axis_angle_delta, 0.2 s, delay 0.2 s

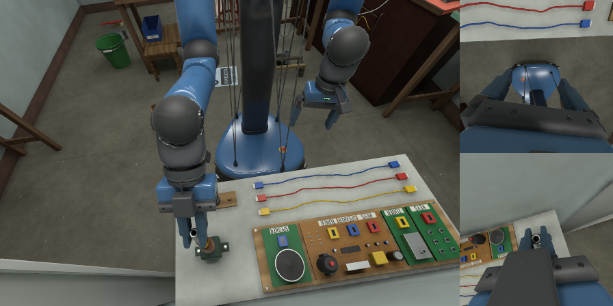R 675 -268 226, 63 -6 -77, -9 -100 0, 18. L 378 62 146, 7 -11 -99, -20 -98 9, 94. Base. Camera 750 -183 637, -52 0 -85, 10 99 -7

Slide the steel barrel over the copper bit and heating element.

right position: -0.1 0.0 -2.9; rotation: -0.11 -0.99 0.10 0.1; gripper: 0.0
left position: 0.0 0.0 0.0
